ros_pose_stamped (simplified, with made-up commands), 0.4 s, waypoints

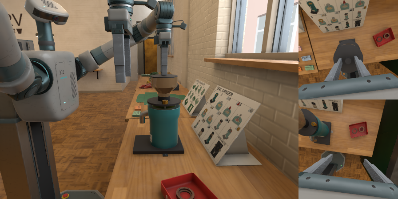R 431 -292 392, 0 0 -100, 0 -100 0, 128. L 570 8 371, 0 0 -100, 0 -100 0, 50. Base. Camera 508 -823 449, -1 97 -24, 100 0 -2
right_pose: {position: {x: 0.4314, y: -0.2922, z: 0.3922}, orientation: {x: -1.000, y: -0.001, z: 0.001, w: 0.000}}
right_gripper: {position: 0.1280}
left_pose: {position: {x: 0.5705, y: 0.0075, z: 0.3714}, orientation: {x: -1.000, y: -0.002, z: 0.001, w: 0.000}}
left_gripper: {position: 0.0503}
base: {forward: 0.0000, left: 0.0000, turn_left: 0.000}

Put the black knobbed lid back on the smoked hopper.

right_pose: {position: {x: 0.4313, y: -0.2923, z: 0.3921}, orientation: {x: -1.000, y: -0.001, z: 0.001, w: -0.001}}
left_pose: {position: {x: 0.5651, y: 0.0145, z: 0.4022}, orientation: {x: -1.000, y: -0.002, z: 0.001, w: 0.001}}
base: {forward: 0.0000, left: -0.0001, turn_left: 0.000}
